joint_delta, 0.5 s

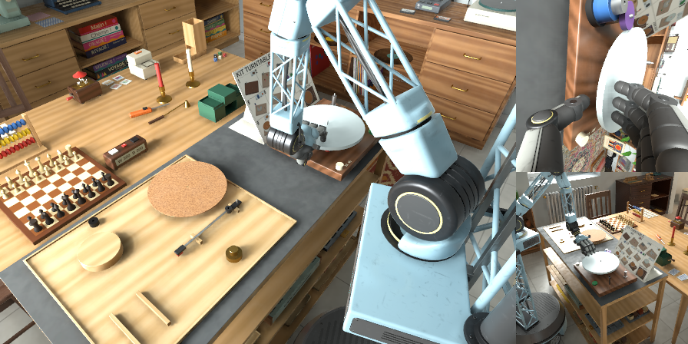R joints 27 40 -5 136 72 -48 -3, 384 -437 923, -15 -77 -62, -12 -61 79, 39, tips 0 -34 176, 30 29 178, 0 29 178, -30 29 178. Torso joints 559. Base. Camera 215 576 1709, 26 -70 -67, -94 -33 -1

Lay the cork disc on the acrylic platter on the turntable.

R417488565438650461394497t500503500i500500500m500500500r500500500 T499 B500500500
